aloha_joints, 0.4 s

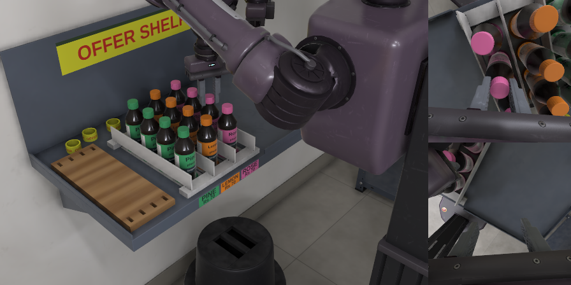R joints 135 31 -120 108 -74 34 -55, 454 -136 247, 0 0 -100, 61 -79 0, 64. L joints 119 7 -121 92 -62 27 150, 483 10 136, 0 0 -100, 41 91 0, 26. Torso joints 770. Base. Camera -314 784 743, 59 -58 -56, -71 -70 -2
[2.072, 0.128, -2.118, 1.612, -1.078, 0.477, 2.616, 0.24, 2.360, 0.539, -2.093, 1.889, -1.294, 0.600, -0.967, 0.58, 0.770, 0.000, 0.000, 0.000]

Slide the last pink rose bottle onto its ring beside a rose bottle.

[2.062, 0.134, -2.118, 1.618, -1.070, 0.463, 2.619, 0.38, 2.360, 0.540, -2.094, 1.889, -1.293, 0.599, -0.968, 0.58, 0.770, 0.000, 0.000, 0.000]
